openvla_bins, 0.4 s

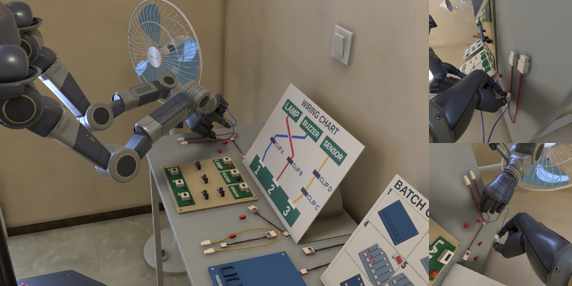R 37 -64 1570, 65 54 53, -29 -46 84, 4, tips 15 33 124, 16 59 126, 7 45 64, -10 42 58, -22 41 52. L -8 -30 1687, 78 50 37, -11 -48 87, 0, tips 15 -38 124, 16 -56 125, 6 -44 75, -10 -40 66, -21 -39 59. Base. Camera 814, 1 -88 -48

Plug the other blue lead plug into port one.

128 128 128 128 128 128 0 128 128 128 128 128 128 128 128 128 128 128 128 128 128 128 128 129 136 128 125 126 0 128 127 128 128 128 128 128 128 128 128 128 128 128 128 128 128 128 128
